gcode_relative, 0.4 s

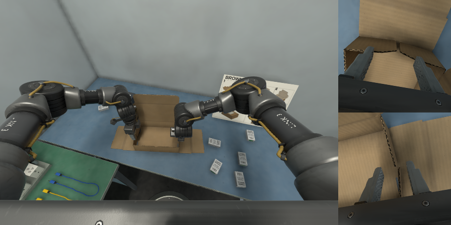R 486 -63 76, 38 -1 -93, -4 -100 0, 40. L 499 202 80, -1 0 -100, 100 -6 -1, 69. Base. Head 0 52. Camera 120 -1 752, 62 0 -79, 0 -100 0

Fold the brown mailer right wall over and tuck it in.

T1 G91 G1 X-28.0 Y-84.5 Z18.8 A-0.3 B9.5 C-0.9 S0.2
T2 G91 G1 X0.2 Y-0.5 Z0.1 A0.0 B0.0 C0.0 S70.1
M100 (base) 0.1 0.0 0.0
